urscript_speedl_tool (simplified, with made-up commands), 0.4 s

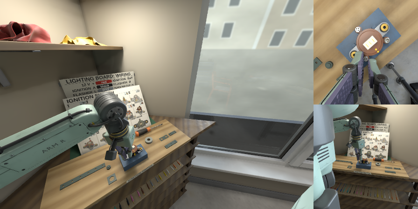R -121 381 289, 2 98 17, 99 0 -13, 7. Base. Camera 485, 0 47 88, 100 0 0

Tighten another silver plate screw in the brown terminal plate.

speedl(in_tool([0.002, -0.006, 0.003, -0.12, 0.00, 0.71]), a=5)
rq_move(255)
set_base([0.000, 0.000, 0.000])
